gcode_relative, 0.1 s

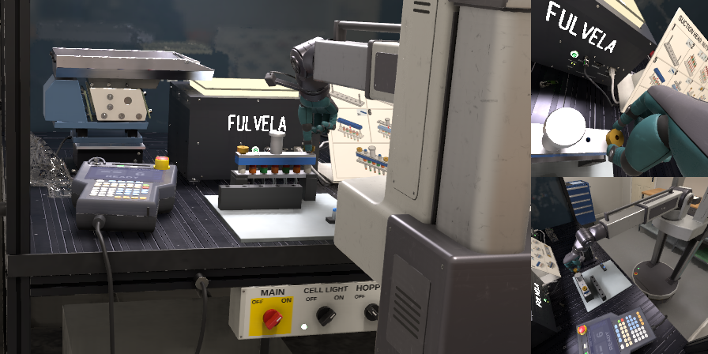R 855 -6 130, -1 -1 -100, 86 -51 0, 3, tips 13 32 122, 19 65 123, 7 35 80, -8 31 74, -18 32 64. Base. Camera -930 640 509, 93 -29 -23, -28 -96 6

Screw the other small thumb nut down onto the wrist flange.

G91 G1 X0.0 Y0.0 Z0.0 A0.0 B0.0 C0.0 S0.0
M100 (index) -1.0 -0.8 0.1
